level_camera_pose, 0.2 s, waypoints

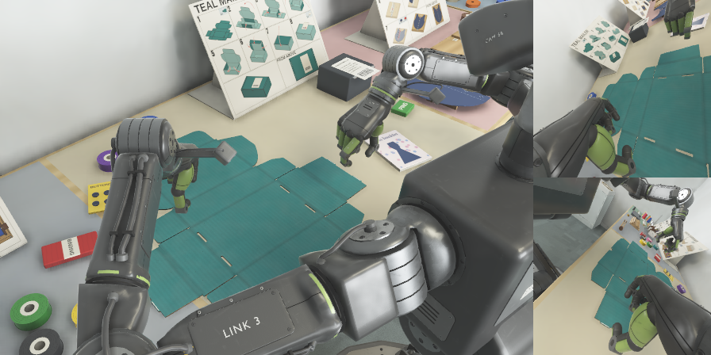R 205 608 775, -5 100 -5, -76 -7 -65, 31, tips 16 15 109, 16 79 110, 6 43 75, -10 40 66, -21 39 60. L -128 552 602, 1 100 3, -7 3 -100, 31, tips 17 -15 108, 16 -79 109, 6 -43 75, -10 -40 66, -21 -39 60. Base. Camera 669, 1 65 76, 100 -2 0
R551652444495600495424493435031t500500500i500500500m500500500r500500500l500500500 L468638400501600503493503400031t500500500i500500500m500500500r500500500l500500500 B500500500

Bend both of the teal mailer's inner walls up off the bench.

R551654444495600495424493435032t499498502i500498498m500500499r500499500l500501500 L464641386503600504470505405029t499497501i500504498m500500499r500500499l500500499
